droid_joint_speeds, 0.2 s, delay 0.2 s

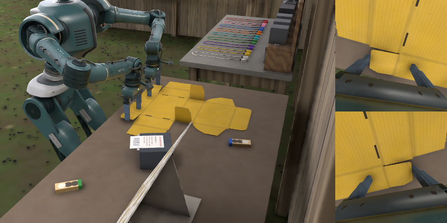R joints 79 36 -98 112 75 -84 79, 387 -124 20, 0 -7 -100, 0 -100 7, 110. L joints 80 37 -99 113 76 -83 77, 387 132 21, 0 6 -100, 0 -100 -6, 110. Torso joints 359. Base. Camera 949 -1371 747, -27 84 -47, 95 32 1

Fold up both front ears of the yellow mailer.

[0.07, 0.11, 0.27, 0.13, 0.23, 0.08, -0.04, 0.00, 0.06, 0.12, 0.27, 0.14, 0.22, 0.10, -0.05, 0.00, -0.001, 0.000, 0.000, 0.00]
